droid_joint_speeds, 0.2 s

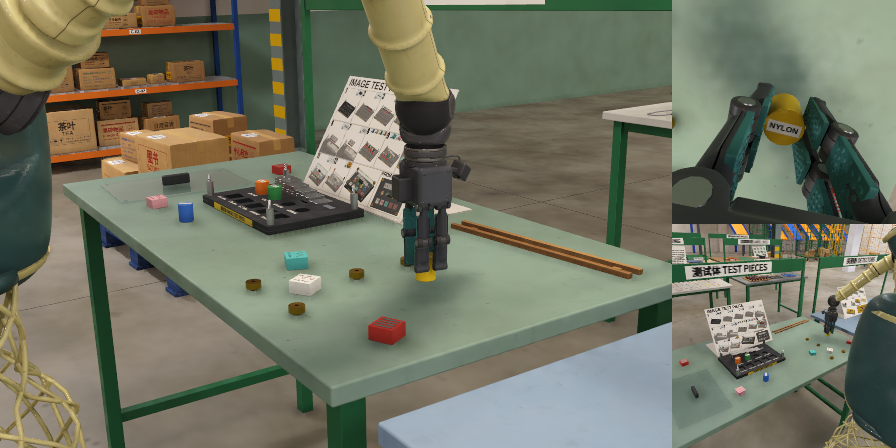R joints 148 51 -1 116 -69 -44 50, 593 -492 71, 0 0 -100, -37 -93 0, 29. Torso joints 681. Base. Camera -268 -1333 466, 61 75 -27, 77 -64 -3

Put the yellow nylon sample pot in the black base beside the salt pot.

[0.08, 0.00, 0.00, 0.00, 0.06, -0.07, -0.04, 1.00, -0.006, 0.000, 0.000, 0.00]
